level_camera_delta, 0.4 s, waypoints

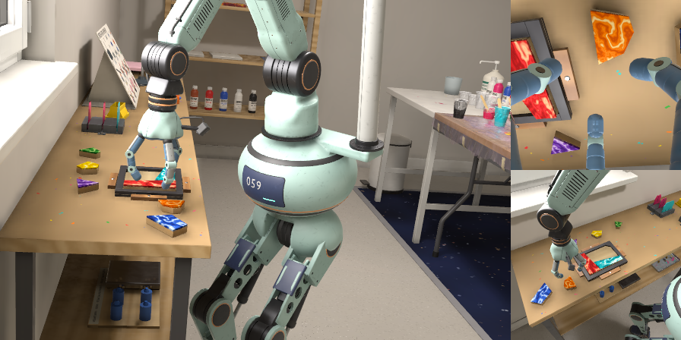R -170 429 1359, 0 100 1, -49 1 -87, 70, tips 0 -43 147, 37 21 147, -38 21 146. Base. Camera 499, 3 28 96, 100 -10 0

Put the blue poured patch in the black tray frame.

R529503411499579500499t500499500i500500500m500500500 B500500500
